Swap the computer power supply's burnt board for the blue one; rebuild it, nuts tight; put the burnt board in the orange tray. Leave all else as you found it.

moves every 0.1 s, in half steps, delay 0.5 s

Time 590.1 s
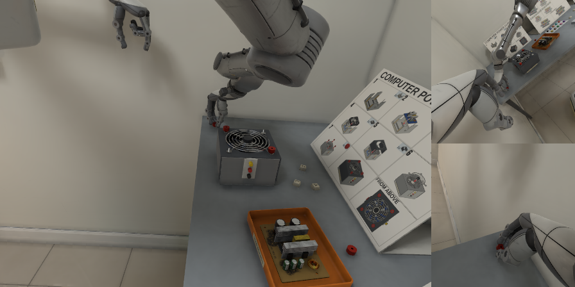C530 R511604459497600504441495581010t517539634i526565635m507563635r489544566e532521357 L447544455500600500401500510032t513482634i516416636m507453580r489457571e335495452

R526454461498462500500t501511496
R536472445498462500500t501511496r500502499
R545486436498460502500t501510497
R549494428498460502500
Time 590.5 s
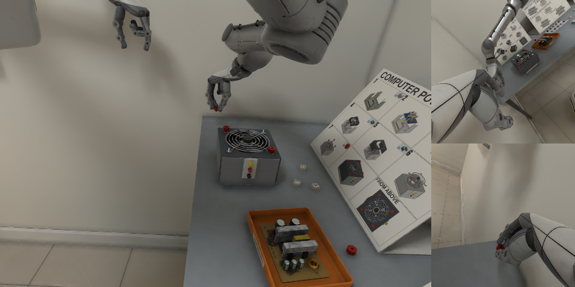C530 R511588458497600504424495564010t517539634i526565635m507563635r489545562e537511359 L447544455500600500401500510032t513482634i516416636m507453580r489457571e334495452

R549496428498462500500e519488485
R549498426498462500500e519486487
R551498426498460500500
R551498426498460502500
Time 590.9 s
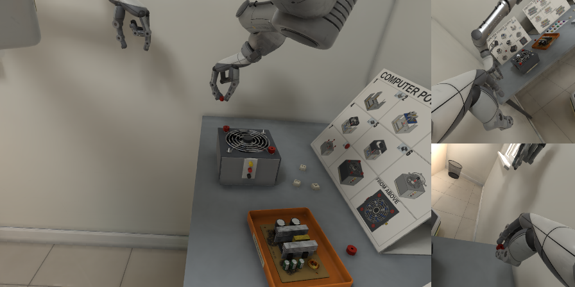C530 R516578452496600502409496541009t517539634i526565635m507563635r489546560e541506359 L447544455500600500401500510032t513482634i516416636m507453580r489457571e334495452

R551496426498462500500
R549498428498464500500
R545498432498464500500
R536500443496470500500
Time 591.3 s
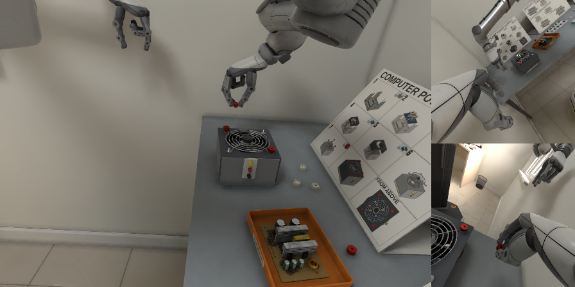C530 R526577437496600501401496514010t517538634i526565635m507563635r489547560e546504353 L447544455500600500401500510032t513482634i516416636m507453580r489457571e334495451

R526500459498478500500
R517500473498488500500e502492504
R509498484498494500500
hold
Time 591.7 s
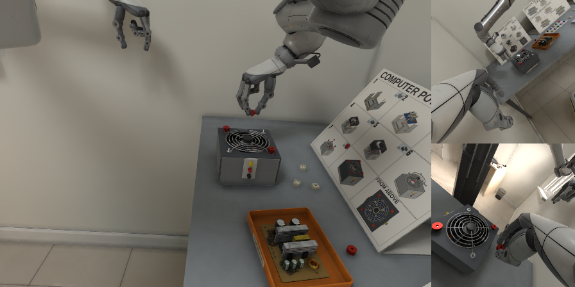C530 R536577423496600500401496487010t517538634i526565635m507563635r489547560e551504347 L447544455500600500401500510032t513482634i516416636m507453580r489457571e334495451

hold
hold
hold
hold
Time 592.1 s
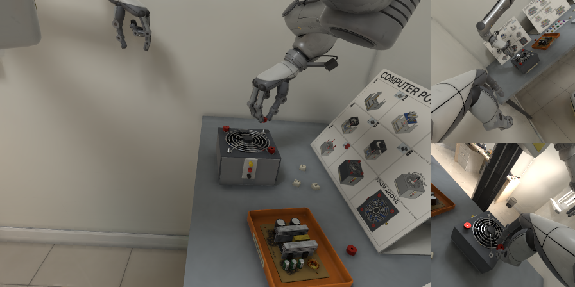C530 R542577414496600499404496471010t517538634i526565635m507563635r489547560e553503344 L447544455500600500401500510032t513482634i516416636m507453580r489457571e334495451

R500498496
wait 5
R502514500
R504526504
R502526504
R502516502
R500512498
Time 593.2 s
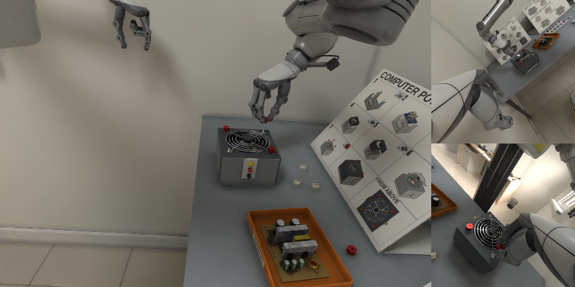C530 R542577414496600498405495470010t517538634i526565635m507563635r489547560e553502345 L447544455500600500401500510032t513482634i516416636m507453580r489457571e334495451

R500510496
hold
hold
hold
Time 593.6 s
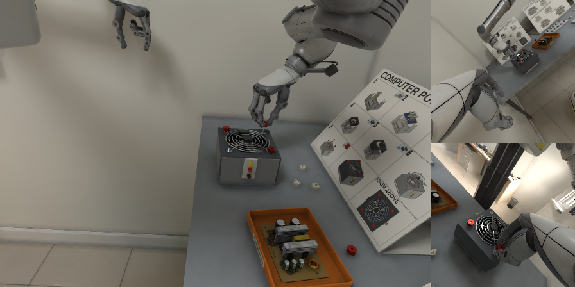C530 R543581415495600498405495470010t517538634i526565635m507563635r489547560e550504347 L447544455500600500401500510032t513482634i516416636m507453580r489457571e334495451

R498502496
R496504494
R496504494502512500500
R496502494500530500500
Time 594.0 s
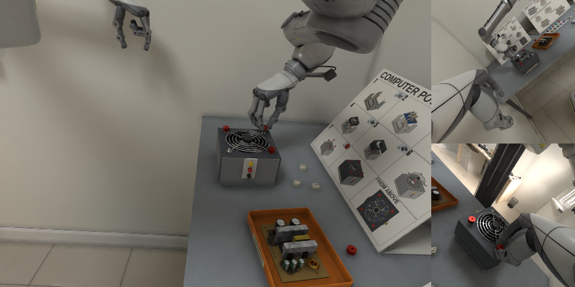C530 R543583415496600498405495470010t517538634i526565635m507563635r489547560e549505348 L447544455500600500401500510032t513482634i516416636m507453580r489457571e334495451

R498500494500562500500
R498500494500590500500e546510404
R500498492502604500500
R500496492502606502500
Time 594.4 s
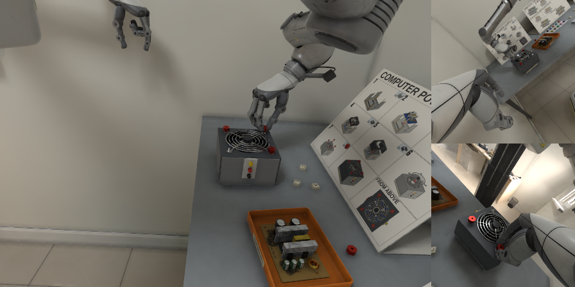C530 R543584415496600498405495470010t517538634i526565635m507563635r489547560e549506348 L447544455500600500401500510032t513482634i516416636m507453580r489457571e334495451

R500498494504604502500
R500498494504598500500
R498498496504594500500e501528418
R496498496504592502500e475570427
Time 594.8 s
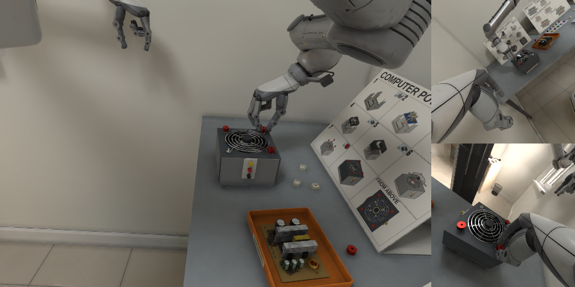C530 R542585415497600499401497510010t516537634i526564635m507562635r489547560e556507335 L447544455500600500401500510032t513482634i516416636m507453580r489457571e334495451

R494498498504594500500
R496498500504602498500
R496496500504606498500
R498496500504610498500
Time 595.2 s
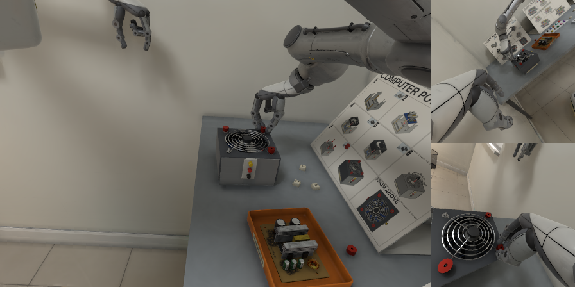C530 R543585415498600501433498574010t517538634i526565635m507563635r489547560e563508314 L447544455500600500401500510032t513482634i516416636m507453580r489457571e334495452

R498498500502610498500
R500498500502608496500
R500498500500608496500e403564580
R500498500498608498500
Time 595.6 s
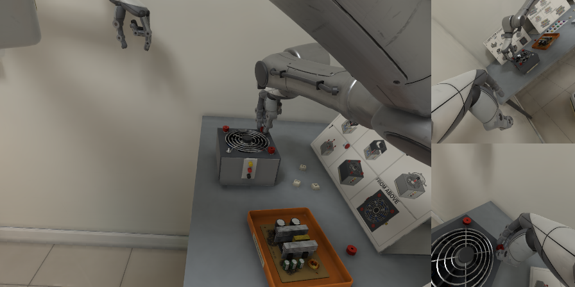C530 R542585414499600503494497600010t516538634i526564635m507562635r489547560e554526301 L447544455500600500401500510032t513482634i516416636m507453580r489457571e334495451

R500496500498600498500
R498496500498584496500e436508586
R498496498498558496500e472494561
R500496498498528498500
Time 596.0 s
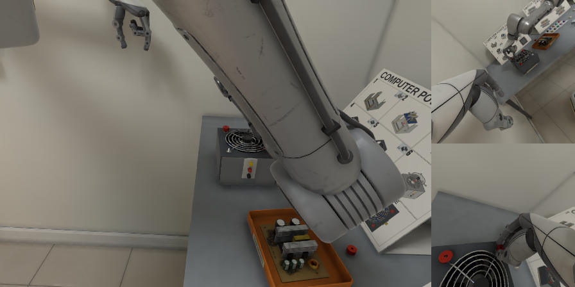C530 R542585414501600504566496575010t516537634i526564635m507562635r489547560e533547306 L447544455500600500401500510032t513482634i516416636m507453580r489457571e335495452

hold
R502496496500502498500
hold
Rt502512496i498494498m500498499
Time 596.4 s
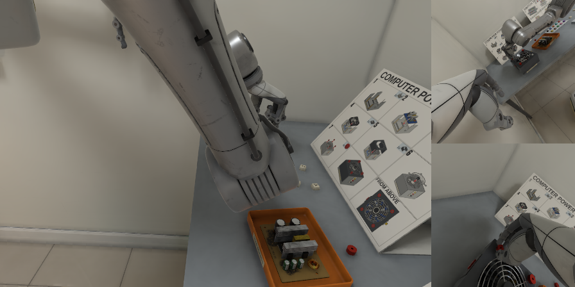C530 R542585415503600501599497516010t516538634i526564635m507562635r489547560e517554323 L447544455500600500401500510032t513482634i516416636m507453580r489457571e335495452

Rt502510497i498495498
R500494498500488500500t501504499i499498499m500499500
R500490496500470500500t500499500i501500500m500499500
R502490496500440500500i501500500m500501500e552490446
